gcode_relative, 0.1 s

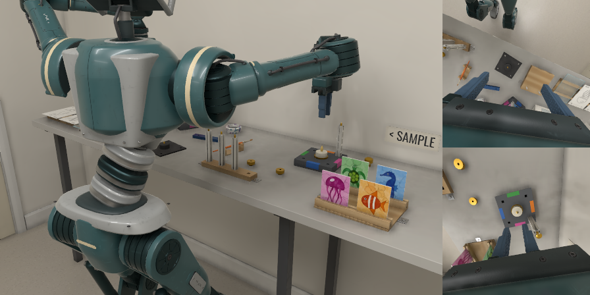R 554 -330 179, 1 -1 -100, 99 -12 1, 25. L 367 255 285, 0 0 -100, 0 100 0, 110. Base. Camera -747 -707 562, 81 47 -35, 50 -87 -1

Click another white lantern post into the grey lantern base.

T1 G91 G1 X-16.7 Y18.3 Z0.3 A0.1 B0.1 C-0.1 S27.8
